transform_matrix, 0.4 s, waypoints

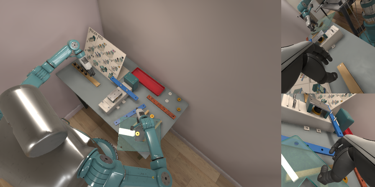R 422 -218 64, -7 8 -99, 80 60 -1, 25, tips 16 19 106, 16 75 108, 6 43 74. L 519 254 136, 0 0 -100, 20 98 0, 34, tips 15 -22 124, 24 -72 125, 6 -72 125. Base. Camera 111 -334 1120, 41 16 -90, 49 -87 7
right matrix: -0.598 0.798 -0.069 0.422 0.794 0.602 0.080 -0.218 0.105 -0.007 -0.994 0.064; gripper: 0.025; thumb: 0.016 0.019 0.106; index: 0.016 0.075 0.108; middle: 0.006 0.043 0.074
left matrix: -0.979 0.202 -0.003 0.519 0.202 0.979 0.002 0.254 0.004 0.002 -1.000 0.136; gripper: 0.034; thumb: 0.015 -0.022 0.124; index: 0.024 -0.072 0.125; middle: 0.006 -0.072 0.125
base: 0.000 0.000 0.000

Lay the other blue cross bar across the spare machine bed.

right matrix: -0.883 0.443 -0.153 0.478 0.436 0.896 0.079 -0.172 0.173 0.003 -0.985 0.049
left matrix: -0.979 0.202 -0.003 0.519 0.202 0.979 0.001 0.254 0.004 0.000 -1.000 0.135; gripper: 0.035
